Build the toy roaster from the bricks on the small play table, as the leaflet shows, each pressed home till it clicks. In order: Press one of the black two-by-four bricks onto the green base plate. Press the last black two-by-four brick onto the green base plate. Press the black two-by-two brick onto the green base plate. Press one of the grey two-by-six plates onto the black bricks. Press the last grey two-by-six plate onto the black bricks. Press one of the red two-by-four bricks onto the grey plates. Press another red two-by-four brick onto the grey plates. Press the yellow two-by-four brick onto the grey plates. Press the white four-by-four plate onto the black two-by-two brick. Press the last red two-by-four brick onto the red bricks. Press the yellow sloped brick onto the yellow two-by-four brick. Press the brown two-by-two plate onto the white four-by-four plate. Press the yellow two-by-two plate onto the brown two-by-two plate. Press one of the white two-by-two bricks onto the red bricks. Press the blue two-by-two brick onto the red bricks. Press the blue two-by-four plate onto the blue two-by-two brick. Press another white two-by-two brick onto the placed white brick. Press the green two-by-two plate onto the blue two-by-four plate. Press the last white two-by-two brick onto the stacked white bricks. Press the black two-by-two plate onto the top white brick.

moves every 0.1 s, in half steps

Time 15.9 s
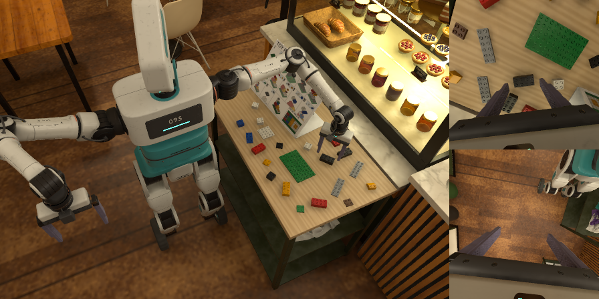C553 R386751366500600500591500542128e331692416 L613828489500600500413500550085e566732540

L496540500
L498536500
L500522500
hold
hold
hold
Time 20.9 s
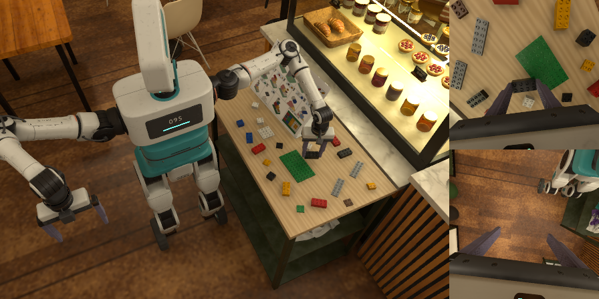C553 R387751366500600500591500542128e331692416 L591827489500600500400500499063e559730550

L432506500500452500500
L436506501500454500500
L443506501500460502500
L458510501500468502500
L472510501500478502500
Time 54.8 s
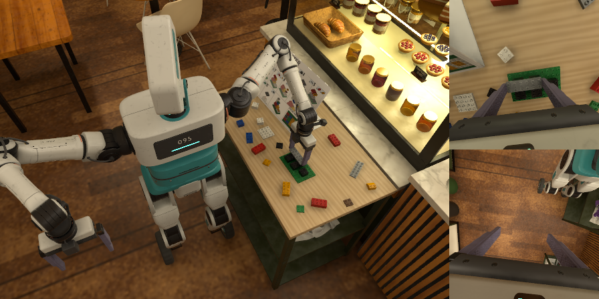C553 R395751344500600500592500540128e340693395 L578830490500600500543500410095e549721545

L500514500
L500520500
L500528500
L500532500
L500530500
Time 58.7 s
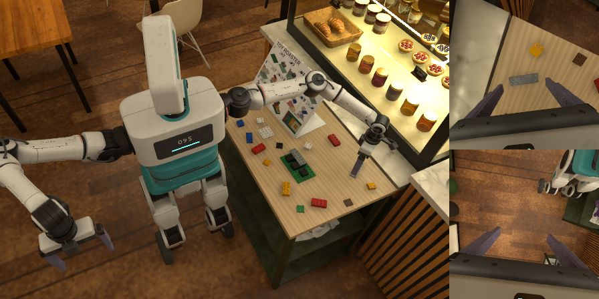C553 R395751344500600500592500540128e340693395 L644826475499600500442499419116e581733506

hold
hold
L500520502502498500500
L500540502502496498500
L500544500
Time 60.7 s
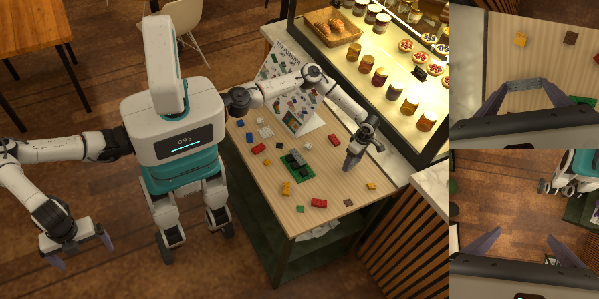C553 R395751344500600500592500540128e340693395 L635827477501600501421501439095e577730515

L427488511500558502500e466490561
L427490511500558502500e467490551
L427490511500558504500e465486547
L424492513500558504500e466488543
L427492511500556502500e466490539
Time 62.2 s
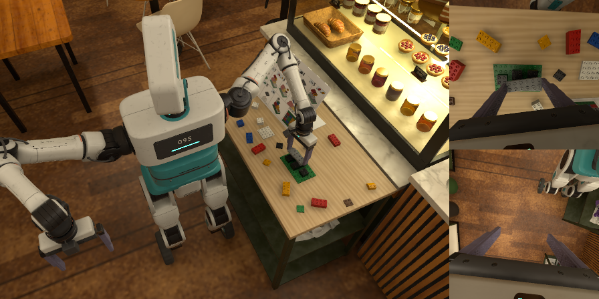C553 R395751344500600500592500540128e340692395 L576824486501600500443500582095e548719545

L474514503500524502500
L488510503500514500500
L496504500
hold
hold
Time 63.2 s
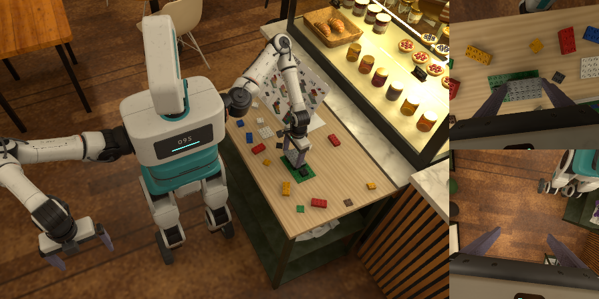C553 R395751344500600500592500540128e340693395 L570829486499600500457500590095e550719544

hold
L500504502
L500508502
L500512500
L500516500
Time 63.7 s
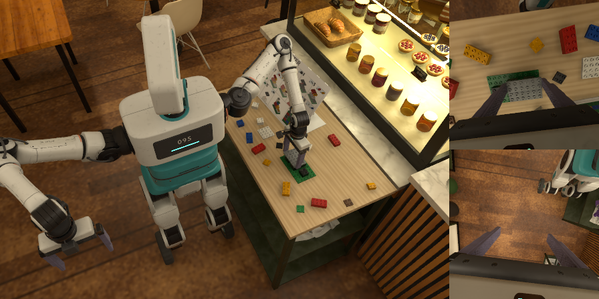C553 R394751344500600500592500540128e340692395 L571830486500600500457500590095e551719544

L500520500
L500520500
L500518500
L500520500
hold
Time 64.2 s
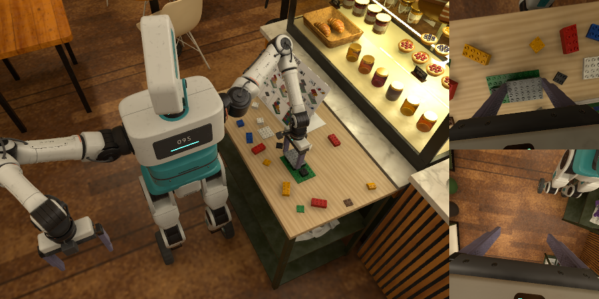C553 R394751344500600500592500540128e340693395 L571831486500600500457500590095e551719543

hold
L500510500
L500500502500500500513e496504502
L500498502e496504502
Le500500498
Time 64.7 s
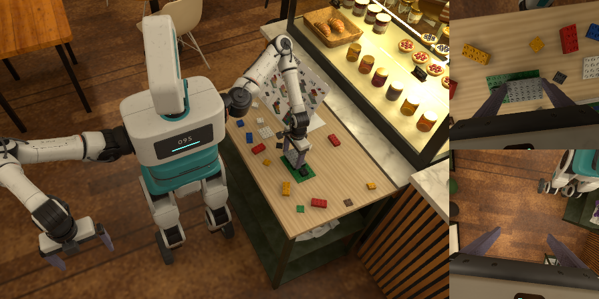C553 R395751344500600500592500540128e340693395 L571831486500600500457500590098e550719544

hold
hold
hold
L502498500
L502488500
L503476492500498500476
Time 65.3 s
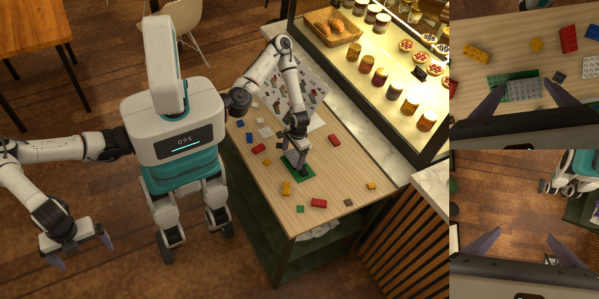C553 R395751344500600500592500540128e340693395 L571830486500600500457500590108e550719544

L512472461500480500500e519512488
L525476426500462500500e549536469
L535486407500456502500
L538494403500456500500
L538498405500456500500
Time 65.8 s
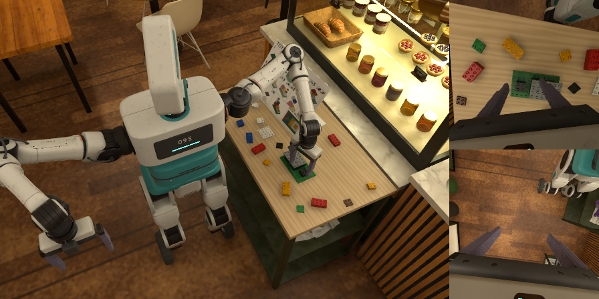C553 R395751344500600500592500540128e340693395 L578824467500600500430500572084e564726533

L540500405500456500500
L541502406500454498500
L541504408498456498500
L541504414498458500500
L538504421498462498500
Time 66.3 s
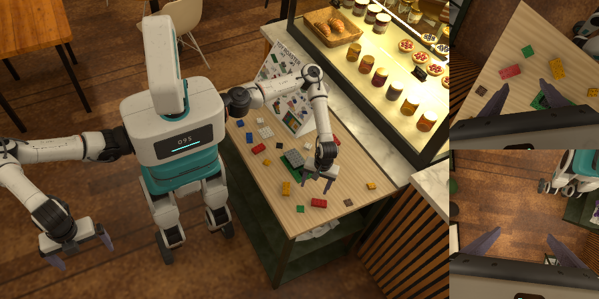C553 R395751344500600500592500540128e340693395 L588825443499600500408499540084e579732511

L528506440500470498500
L520508462500480498500
L510506481498490500500
hold
hold
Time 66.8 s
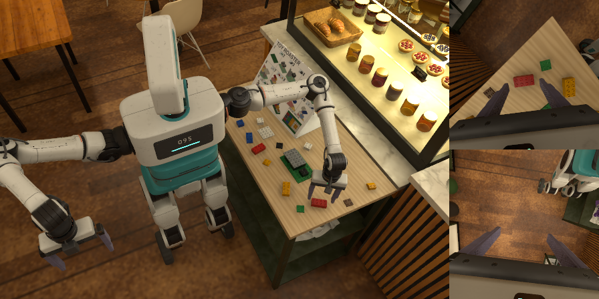C553 R395751344500600500592500540128e340693395 L594826431499600500402499519084e582734501

hold
L500518502500500498500
L502534502
L502536500
L500532500
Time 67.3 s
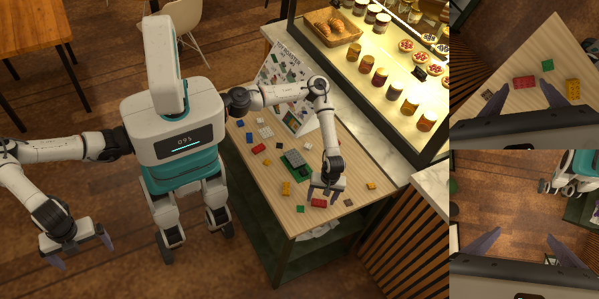C553 R395751344500600500592500540128e340693395 L594832432500600500402500520084e583735500

L500524500
L500514500
L500506500
L500502500
hold
L500500500500500500460
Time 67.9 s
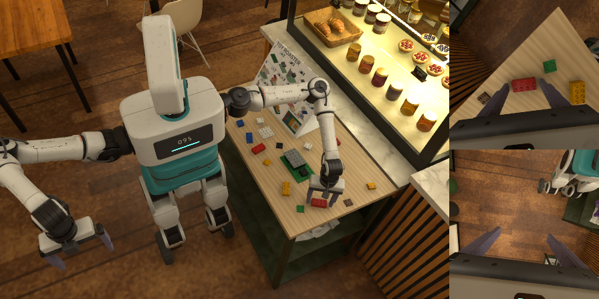C553 R395751344500600500592500540128e340693395 L594836432500600500402500520084e583735499

L500500500500500500460
L500500500500500500460
L500500500500500500460
L500500500500500500490
L500500500500500500490
L500496500500500500490
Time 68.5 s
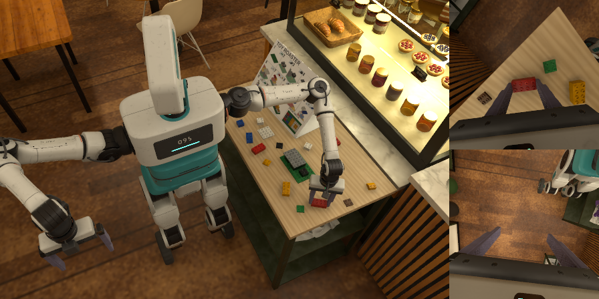C553 R395751344500600500592500540128e340693395 L594836432500600500402500520063e583735499

L500474500
L500454500500496500500
L504456500500484500500
L508466499500474500500
L512472499500468500500
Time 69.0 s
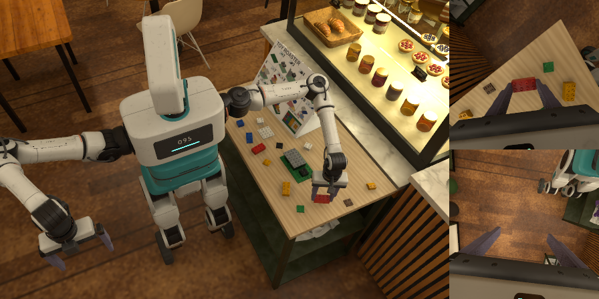C553 R395751344500600500592500540128e340693395 L595826432501600500400501505063e582734502

L512476501500468500500
L508478501500474500500
L506482501500480500500
L502490498502488500500
hold
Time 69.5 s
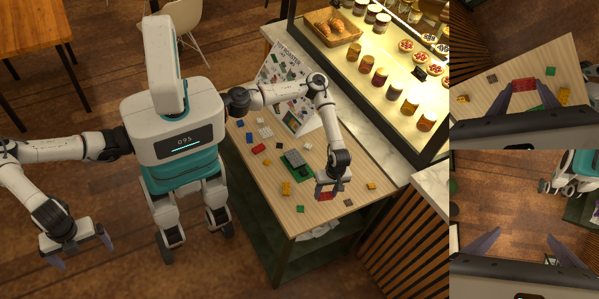C553 R395751344500600500592500540128e340693395 L597821432500600500401500486063e582733502

L500500500500500500500
hold
B499500500
B493500500
B483500500
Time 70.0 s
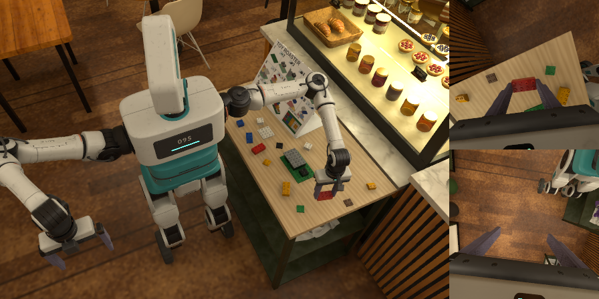C553 R394751345500600500592500540128e340693396 L596821433500600501401500486063e582733503

B470500500
B459500500
B450500500
B443500500
B439500500
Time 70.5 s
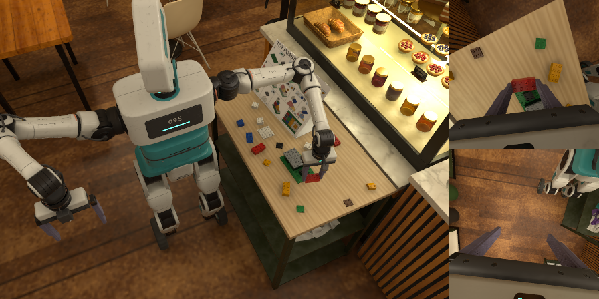C553 R385751366500600500592500540128e330693418 L587821454500600500401500486063e572733525

B438500501
L500500500 B439500501
B442500500
B448500500
B457500500
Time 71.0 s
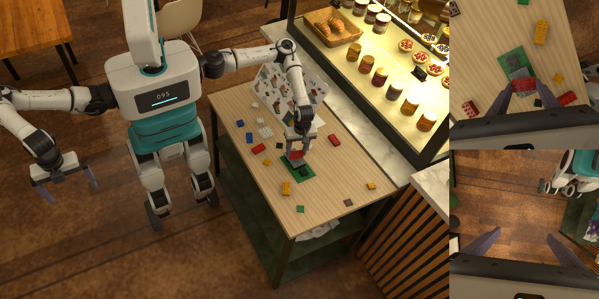C553 R370751399500600500592500540128e317693448 L573821488501600500401500486063e559733556

B467500500
B479500500
B491500500
hold
hold
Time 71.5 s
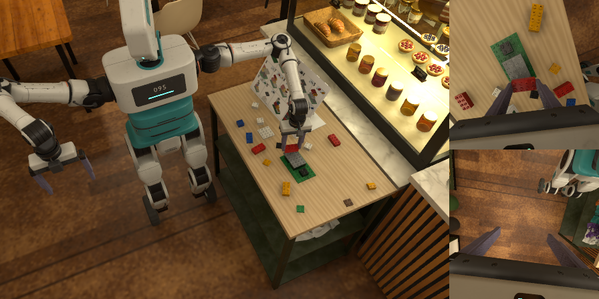C553 R367751406500600500592500540128e313693457 L570821494500600500401500486063e554733565

hold
hold
hold
hold
L502502500500494500500
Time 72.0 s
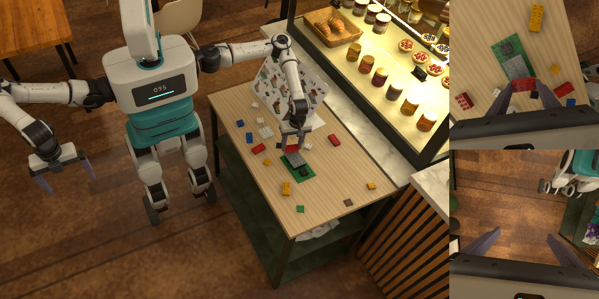C553 R367751406500600500592500540128e313693457 L570821494500600500401500485063e555733565

L502504498500486500500
L504506496500478500500
L508506497500474500500
L506506499500476500500
L504506500500478500500
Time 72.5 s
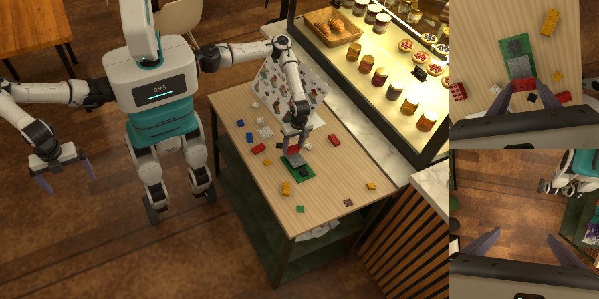C553 R367751406500600500592500540128e313693457 L571823494500600500406500465063e555734564

L502506500500482500500
L500506500500488500500
hold
L500500500
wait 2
L497506506500498500500
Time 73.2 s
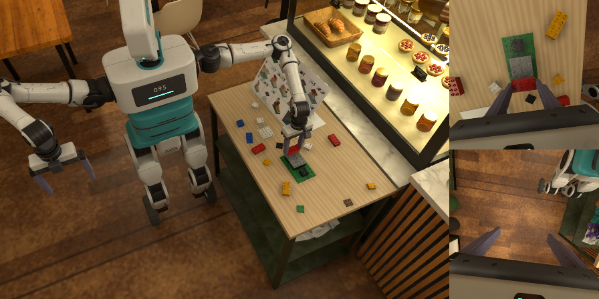C553 R367751406500600500592500540128e313693457 L571824494500600500409500458063e555734563

L495510510
L497512508
L500510504
hold
hold
hold
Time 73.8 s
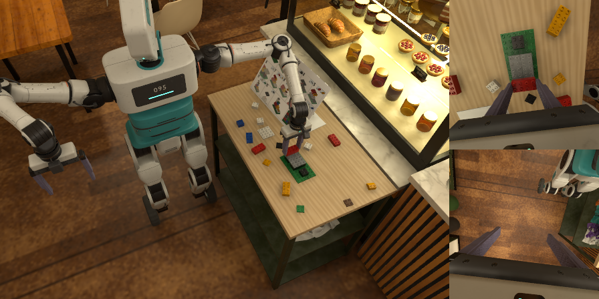C553 R367751406500600500592500540128e313693457 L571826495500600500410500457063e555734564

L500500498498500500500
L500502498
L500506500
L500508500
L500512500
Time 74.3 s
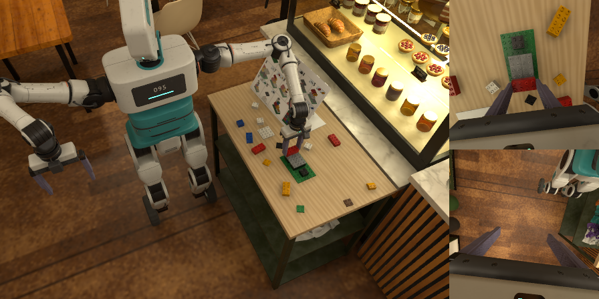C553 R367751406500600500592500540128e313693457 L571827495500600500410500457063e555734564

L500516500
L500520500
L500524500
L500526500
L500524500
hold
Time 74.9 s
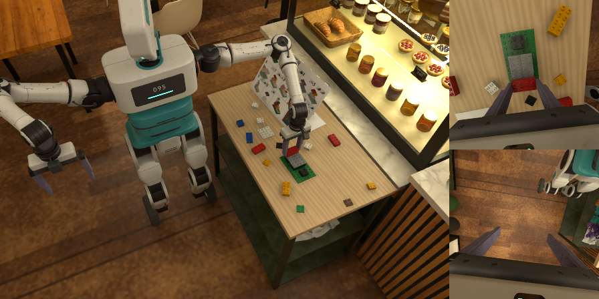C553 R367751406500600500592500540128e313693457 L571828495501600500410500457063e555734564

hold
L500512500
L500500500500500500513
L500498500
hold
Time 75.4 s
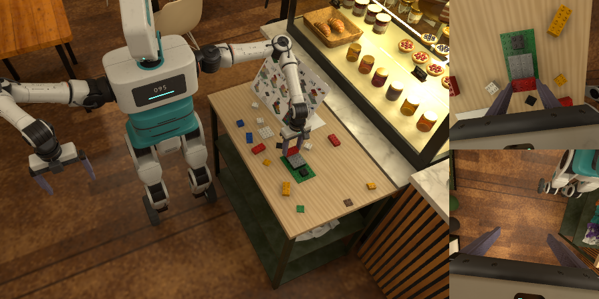C553 R368751406500600500592500540128e313693457 L571828495500600500410500457064e555734564

hold
hold
hold
L500496500
L500482500
L494468501500500500508
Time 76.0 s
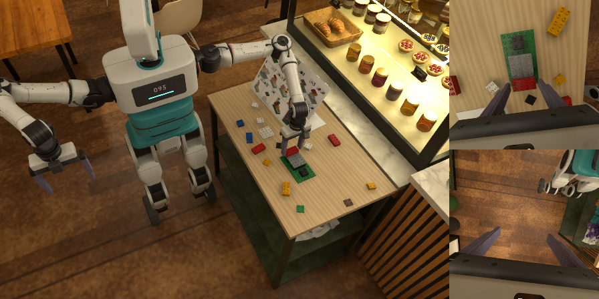C553 R367751406500600500592500540128e313693457 L571826495501600500410500457076e555734565

L458472514500496500500
L419486528500490500500
L402500532500488500500
L399510528502488502500
L403514524502488502500
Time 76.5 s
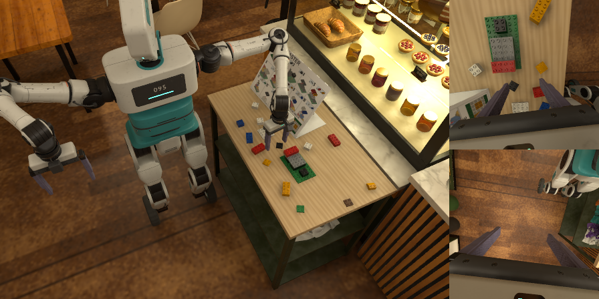C553 R367751406500600500592500540128e313693457 L550823501501600500414501450084e552731573

L411514521500490502500
L432514515500492502500
L457514512500494502500
L477510506
hold
